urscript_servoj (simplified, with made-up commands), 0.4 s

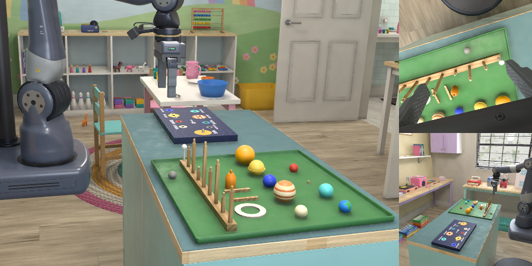R joints 28 8 93 0 80 -28, 365 -156 256, 0 0 -100, 0 100 0, 110. Torso joints 447. Base. Camera 104 -1416 523, 26 92 -29, 97 -26 3
servoj([0.4803, 0.1315, 1.6160, -0.0009, 1.3941, -0.4805])
rq_move(0)
set_torso([0.447])
set_base([0.000, 0.000, 0.0000])

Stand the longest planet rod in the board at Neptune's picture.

servoj([0.4802, 0.1325, 1.6157, -0.0007, 1.3937, -0.4804])
set_base([0.000, -0.017, 0.0000])
